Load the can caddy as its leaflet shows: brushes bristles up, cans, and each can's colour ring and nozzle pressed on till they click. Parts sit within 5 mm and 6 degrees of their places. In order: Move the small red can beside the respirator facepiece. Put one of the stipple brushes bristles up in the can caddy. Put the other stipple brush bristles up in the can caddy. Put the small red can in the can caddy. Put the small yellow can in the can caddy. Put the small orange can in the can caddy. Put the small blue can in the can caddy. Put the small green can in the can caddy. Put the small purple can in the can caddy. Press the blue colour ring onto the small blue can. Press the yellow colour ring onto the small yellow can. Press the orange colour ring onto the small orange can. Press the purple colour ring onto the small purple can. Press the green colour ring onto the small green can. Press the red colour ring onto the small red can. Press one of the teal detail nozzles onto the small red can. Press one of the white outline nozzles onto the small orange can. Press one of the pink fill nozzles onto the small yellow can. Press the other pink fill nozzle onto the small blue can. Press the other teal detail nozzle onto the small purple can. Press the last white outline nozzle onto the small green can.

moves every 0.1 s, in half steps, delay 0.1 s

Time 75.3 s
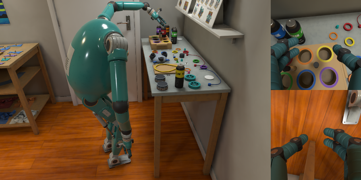C531 R477780495500600500464500593030t500476645i512523647m488523647e475652467 L563602711571570492486503401065t500542645i512459647m488459647e449557700

L496504396501520502500
L496504396498518501500
L498506397498518501500
L498506397498520501500e515490495
L499506394498520501500
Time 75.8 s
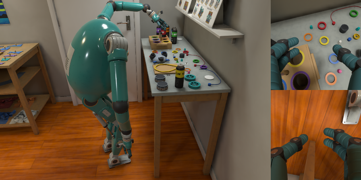C531 R477780494500600500464500593030t500476645i512523647m488523647e475652467 L562604681568570480469503405065t500542645i512459647m488459647e447556700

L500506396498518501500
L498508397498518501500
L498506397498518501500
L500508396498520501500e538490487
L500508396498520501500
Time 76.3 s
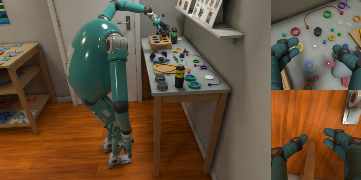C531 R477780495500600500464500593030t500476645i512523647m488523647e475652467 L562605652563570467453502412065t500542645i512459647m488459647e454554698

L500506396496518501500
L500506396498518501500
L501508398498520501500
L502506396498520501500e556492472
L500506396498518501500e557490468
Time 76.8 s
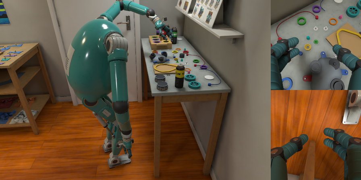C531 R477780494500600500464500593030t500476645i512523647m488523647e475652467 L561607623555570455437500422065t500542645i512459647m488459647e467552693

L500506396498520501500e559492463
L500508396498520501500
L500506396497518499500
L500506396497518499500
L500506396497518499500e559502446
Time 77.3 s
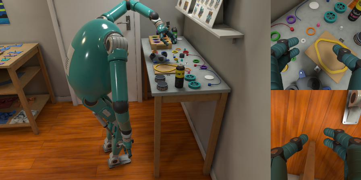C531 R477780495499600500464500593030t500476645i512523647m488523647e475652467 L561609594546569445424499435065t500542645i512459647m488459647e484550682

L500506396497518499500e558504442
L500506396499520498500e555506439
L499506399499518498500e550510436
L498506397497518499500e549510432
L498506397497518499500
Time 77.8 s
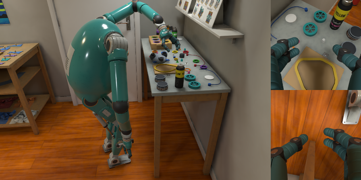C531 R477780494500600500464500593030t500476645i512523647m488523647e475652467 L560611565536568437414499449065t500542645i512459647m488459647e500552666

L499506394499518498500
L501506398499518498500
L501506398499518498500
L500506403499516498500
L498504422499512498500e520522436
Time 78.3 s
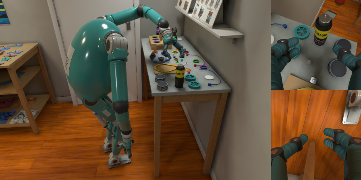C531 R477780495499600500464500593030t500476645i512523647m488523647e475652467 L560613535525568431406499465065t500542645i512459647m488459647e511559644

L499504443499510498500e511512452
L500502470
hold
L501500502
hold
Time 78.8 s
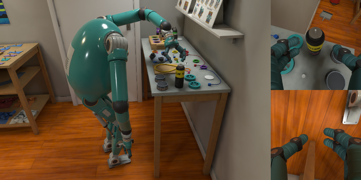C531 R477780494500600500464500593030t500476645i512523647m488523647e475652467 L559613525521567429404500471065t500542645i512459647m488459647e514562633

L501502497
L505514490
L508528480
L509530476
L509526478
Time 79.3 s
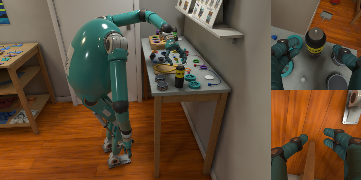C531 R477780495499600500464500593030t500476645i512523647m488523647e475652467 L560617522521567429404500471065t500542645i512459647m488459647e515565631

L507524478
L505520479t500496500i500504500m500504500
L506518481t500495500i500505500m500505500
L505516483t500495500i500505500m500505500
L501510491t500495500i500505500m500505500
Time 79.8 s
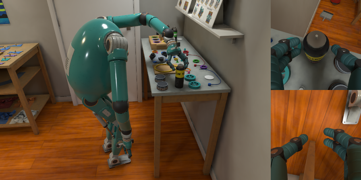C531 R477780495500600500464500593030t500476645i512523647m488523647e475652467 L562623516521567429404500471058t500538645i512463647m488463647e516570624

L501502497t500495500i500505500m500505500
Lt500495500i500505500m500505500
L500500500t500495500i500505500m500505500
Lt500500499i500501500m500505500
Lt500495499i500505499m500504499
Lt500482495i500514497m500512497
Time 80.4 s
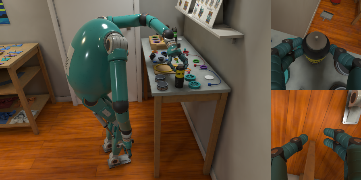C531 R477780495500600500464500593030t500476645i512523647m488523647e475652467 L562624516521567429404500471048t500534645i512468647m488469647e516571623

Lt500471490i500522494m500521494
Lt500468488i500524493m500523493
Li500525492m500524492
L500496500i500526492
L501484502m500525493
L501468508499498498500
L500458532500492500500
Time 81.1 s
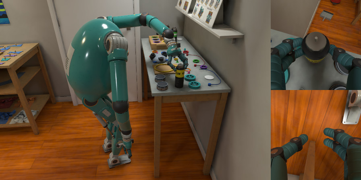C531 R477780495499600500464500593030t500476645i512523647m488523647e475652467 L562623516521567429404500471044t500531645i512469647m488470646e516570623

L499454558498488501500e489442553
L498460581498486501500
L499470596500488500500
L502476603500490500500
L502480603501490502500
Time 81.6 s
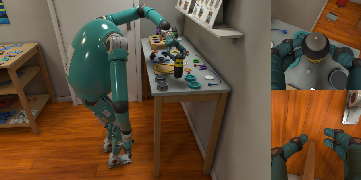C531 R477780495500600500464500593030t500476645i512523647m488523647e475652467 L563612533529567431408500461044t500531645i512469647m488470646e512557639

L500482604501490502500e465482582
L500484604500490500500e460482580
L500486604500490500500
L499488602500492500500
L502484603500492500500
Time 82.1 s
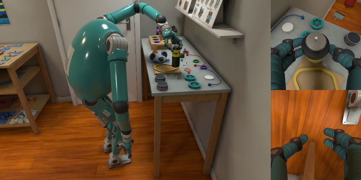C531 R477780495499600500464500593030t500476645i512523647m488523647e475652467 L563608562536567435412500452044t500531645i512469647m488470646e502554662

L502490603501490502500
L502490605500490500500e446506563
L501492606500492500500e444504558
L501492606500492500500e444510553
L502494603500490500500
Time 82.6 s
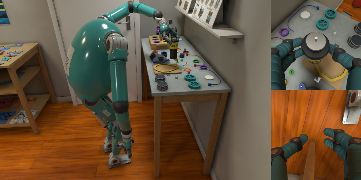C531 R477780495500600500464500593030t500476645i512523647m488523647e475652467 L564605591541566438417500445044t500531645i512469647m488470646e488556681

L502492603502490499500
L502492603502490499500
L501496606501490502500
L501496606500490500500
L502498605500490500500e452508525
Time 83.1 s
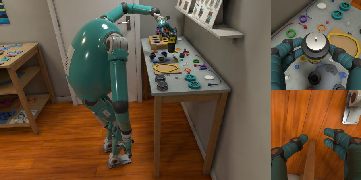C531 R477780495500600500464500593030t500476645i512523647m488523647e475652467 L565603620547567442422500437044t500531645i512469647m488470646e473560693

L501500601500490500500e460504518
L502498603500490500500e464508517
L501500606500490500500e469510513
L500504604501490502500e474510511
L502500603500490500500e482508508
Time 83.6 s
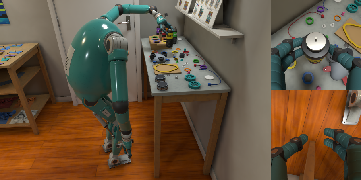C531 R477780494499600500464500593030t500476645i512523647m488523647e475652467 L565603650552567447429500430044t500531645i512469647m488470646e462563698

L502508605500490500500e481512507
L500504604502490499500e489512506
L501504606502490499500e497508503
L502510603500490500500e503512501
L503504601500490500500e510512499
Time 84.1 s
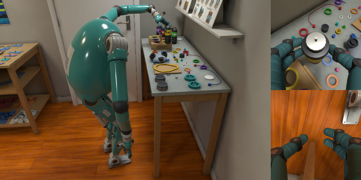C531 R477780495499600500464500593030t500476645i512523647m488523647e475652467 L566605679557567452435500424044t500531645i512469647m488470646e458566700

L502508597500490500500e518514498
L500504580500492500500e518510496
L500504555
L501502527502498499500
L501500508502498499500
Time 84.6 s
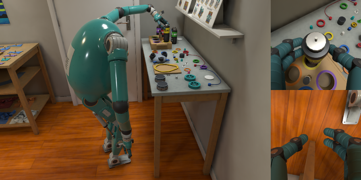C531 R477780495499600500464500593030t500476645i512523647m488523647e475652467 L567606702560567456441499419044t500531645i512469647m488470646e463569699

hold
hold
L499506503503500501500
L499514504505500502500
L499516503
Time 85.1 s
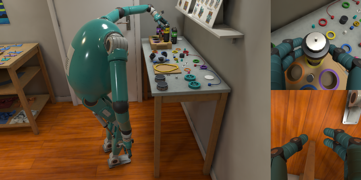C531 R477780495500600500464500593030t500476645i512523647m488523647e475652467 L567607704560567457441501419044t500531645i512469647m488470646e463570699

L499514498
hold
L500500500
hold
hold
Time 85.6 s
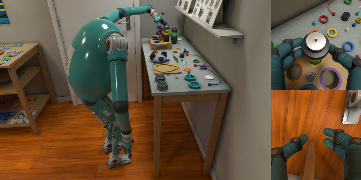C531 R477780495500600500464500593030t500476645i512523647m488523647e475652467 L567610704560568458441501419044t500531645i512469647m488470646e463571699

L500522500
L500542500
L500548500
L500536500
L500524500
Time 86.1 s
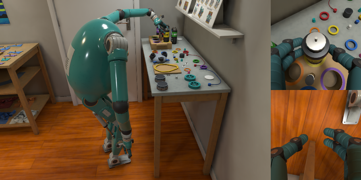C531 R477780495499600500464500593030t500476645i512523647m488523647e475652467 L567618704560568458441501419044t500531645i512469647m488470646e463574700

L498514501t500477493i500520495m500519495
L500506500t500492499i500507499m500507499
Lt500501500i500499500m500499500
Lt500502500i500498500m500498500
Lt500503500i500497500m500497500
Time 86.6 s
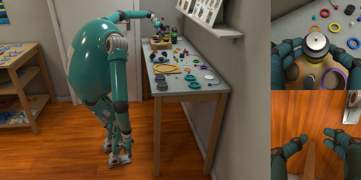C531 R477780494500600500464500593030t500476645i512523647m488523647e475652467 L567621704560568458441501419047t500533645i512467647m488469647e463576700

Lt500503500i500496500m500496500
Lt500505500i500494500m500494500
Lt500505500i500496500
hold
hold
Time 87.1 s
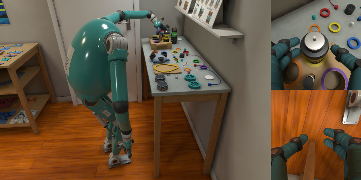C531 R477780495500600500464500593030t500476645i512523647m488523647e475652467 L567622704560568458441501419060t500539645i512461647m488462647e463576700

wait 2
L498482501
L498464501
L500452500e501472497
L497450499501500502500t500503500i500498500m500497500
L483450495501498504500
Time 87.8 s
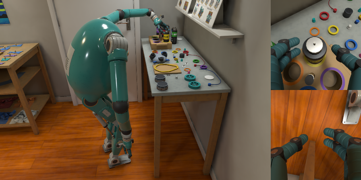C531 R477780494500600500464500593030t500476645i512523647m488523647e475652467 L567615704560568458441501419060t500539645i512461647m488462647e463572700

L464458489505498507500m500498500
L438474481505498509500
L418492471505496509500
L409502468505496509500
L408506466505496509500
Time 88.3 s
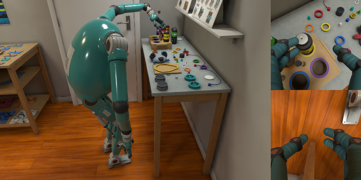C531 R477780495500600500464500593030t500476645i512523647m488523647e475652467 L554606700556574463444501417065t500542645i512460647m488459647e448564702

L412508465505498509500
L412508465503498509500
L411510463503498509500
L412510465503498509500
L412510467503498509500
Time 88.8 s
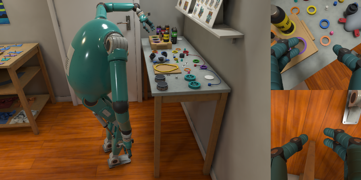C531 R477780495500600500464500593030t500476645i512523647m488523647e475652467 L529608691552580469447501415065t500542645i512460647m488459647e424558701

L419508467505498509500
L436506474503498508500
L454504482501498504500e461498484
L476504491
hold
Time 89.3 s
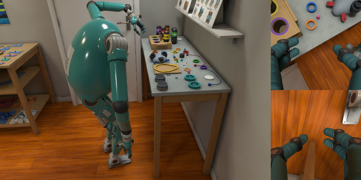C531 R477780494500600500464500593030t500476645i512523647m488523647e475652467 L509610683547584473449501414065t500542645i512460647m488459647e406554695

L500502500499500503500
hold
hold
B500500499
B501503495
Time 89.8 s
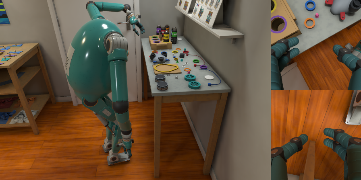C531 R477780495500600500464500593030t500476645i512523647m488523647e475652467 L508611683547584473449501414065t500542645i512460647m488459647e406554694

B502507487
L501500502 B504513477
B506518467
B508522459
B510526451
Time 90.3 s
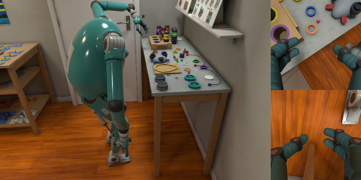C531 R471780498500600500472500596030t500476645i512523647m488523647e469652470 L517610684544584469442501418065t500542645i512460647m488459647e414554702

B511529445
B511531441
B512533437
B513534435
B514535434
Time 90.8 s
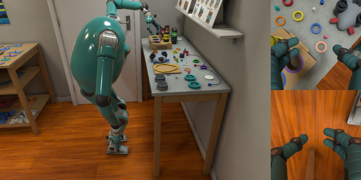C531 R457780511500600500494500600030t500476645i512523647m488523647e449652483 L543610681536584460425501433065t500542645i512460647m488459647e446554721

B513535434
B512534436
B512531441
B511528446
B509526451
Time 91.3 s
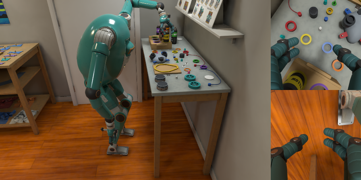C531 R445780528500600500518500598030t500476645i512523647m488523647e430652503 L570610672526584453411501454065t500542645i512460647m488459647e486554735

B508522459
B506517467
B504513476
B502508485
hold
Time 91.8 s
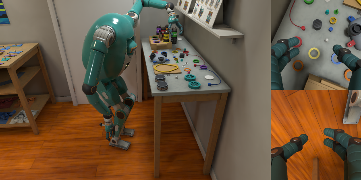C531 R440780538499600500531500595030t500476645i512523647m488523647e422652517 L584611665519584450406501466065t500542645i512460647m488459647e511554738

hold
hold
hold
hold
L502494525503498501500
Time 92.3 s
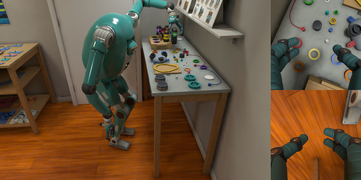C531 R440780538499600500531500595030t500476645i512523647m488523647e421652518 L584610664519584449406501466065t500542645i512460647m488459647e512554738

L501488551508498504500
L500484574512496504500
L499482589515496506500
L495480595515496506500
L493480596515496506500
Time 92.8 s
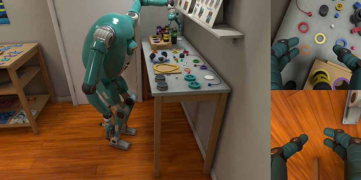C531 R440780538499600500531500595030t500476645i512523647m488523647e421652518 L584607682517589458407501463065t500542645i512460647m488459647e507553739

L495482595515494506500
L497484594517494505500e484502503
L497486594517496507500
L497490596515496507500
L498494598515494506500
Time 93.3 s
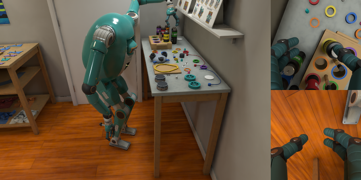C531 R440780538499600500531500595030t500476645i512523647m488523647e421652518 L583602709514595472409501459065t500542645i512460647m488459647e501552740

L500496597517494505500
L502500597517494507500
L504508596515494507500
L503516594513494506500
L505522594513494506500
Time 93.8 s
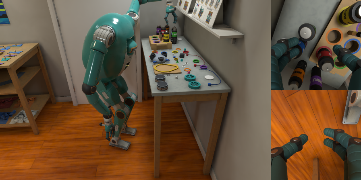C531 R440780538499600500531500595030t500476645i512523647m488523647e421652518 L583603737509598485411502454065t500542645i512460647m488459647e502551739

L506530591513494508500
L507538588513494508500
L512546583511494507500
L515550573511494507500
L513546557508494506500
